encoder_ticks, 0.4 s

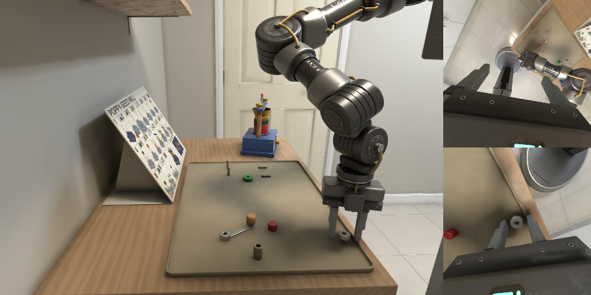R joints 68 17 -114 103 -64 -27 128, 377 -132 887, 0 0 -100, -71 70 0, 41. L joints 154 -13 -132 87 -27 64 -156, 455 -49 1431, 0 0 -100, 0 -100 0, 110. Torso joints 935. Base. Camera 876 193 1275, -48 -81 -34, -86 51 -1
2818,2245,752,3217,1319,1737,3506,41,3797,1904,544,3037,1746,2775,273,110,935,0,0,2048

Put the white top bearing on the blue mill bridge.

2818,2246,751,3217,1320,1737,3502,13,3797,1905,544,3037,1746,2774,273,110,935,0,0,2048
